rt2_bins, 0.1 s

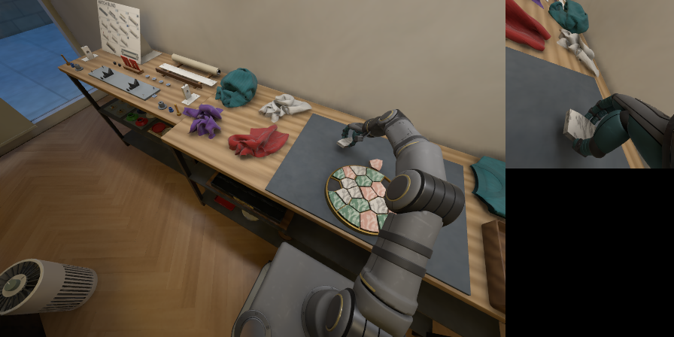R 664 130 66, 0 0 -100, 76 65 0, 36, tips 13 16 104, 17 63 105, 3 65 105. Base. Camera 2 196 636, 49 29 -82, 51 -86 0

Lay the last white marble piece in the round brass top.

0 121 115 131 128 128 102 189 128 128 128 128 128 128 128 128 128 128 128 128
